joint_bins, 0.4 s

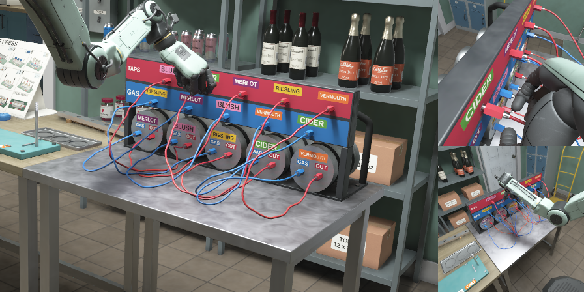R joints -13 35 79 -35 -96 105, 776 39 234, 46 12 -88, -1 -99 -14, 15, tips 21 32 129, 23 80 131, 8 53 84, -13 49 75. Torso joints 758. Base. Camera -730 -988 558, 82 51 -25, 54 -84 7

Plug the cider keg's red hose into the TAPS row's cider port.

128 128 129 128 128 128 18 129 132 127 129 124 128 128 127 130 128 128 129 128 128 128 128
